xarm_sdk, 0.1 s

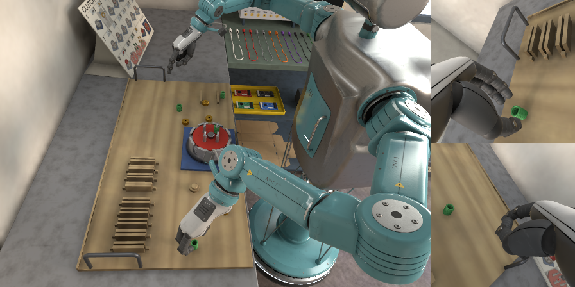R 537 -270 969, 0 1 -100, 90 43 0, 0, tips 33 78 95, 29 110 122, 5 40 64. L 491 362 910, 0 0 -100, -70 -71 0, 31, tips 15 -24 124, 24 -70 126, 7 -70 126. Base. Camera 508 676 1552, -8 -69 -72, -100 4 8
right.set_servo_cartesian([537.0, -269.8, 969.0, 179.8, -0.3, 115.2])
right.set_gripper_position(0)
right.move_thumb(33.0, 78.1, 94.9)
right.move_index(29.1, 109.7, 121.7)
right.move_middle(5.4, 40.1, 63.8)
left.set_servo_cartesian([491.1, 362.1, 909.5, -179.9, 0.0, -44.7])
left.set_gripper_position(276)
left.move_thumb(14.8, -23.7, 124.4)
left.move_index(23.9, -69.7, 125.9)
left.move_middle(6.6, -70.1, 125.5)
base.move(0.0, 0.0, 0.0)

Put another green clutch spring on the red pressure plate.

right.set_servo_cartesian([537.1, -269.8, 969.1, 179.8, -0.3, 115.2])
right.move_thumb(33.2, 78.8, 94.6)
right.move_index(29.1, 108.8, 121.5)
right.move_middle(5.4, 40.1, 63.7)
left.set_servo_cartesian([491.1, 360.6, 894.0, -179.9, 0.0, -44.7])
left.set_gripper_position(274)
left.move_thumb(14.9, -23.5, 124.5)
left.move_middle(6.9, -70.1, 125.5)
